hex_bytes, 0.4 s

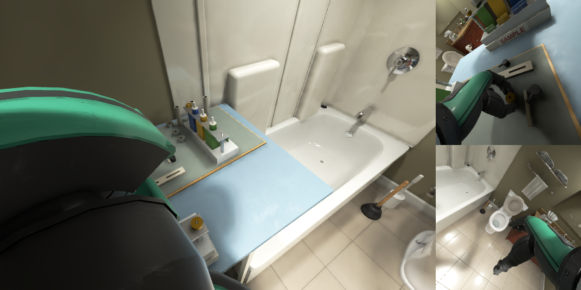R 584 46 -138, 0 100 0, 76 0 65, 96, tips 15 -12 123, 21 106 124, 4 106 125, -13 107 122, -28 104 102. L -344 531 390, 0 100 0, -81 0 58, 25, tips 15 -27 124, 24 -66 125, 6 -68 125, -10 -40 66, -21 -39 59. Base. Head 50 42. Camera 558, -2 69 73, 100 2 0

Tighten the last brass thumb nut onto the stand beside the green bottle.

800800800800800800000800800800800800800800800800800800800800800800800800800800800800CA58038178028038037F880084180D800800800800800800800800800800800
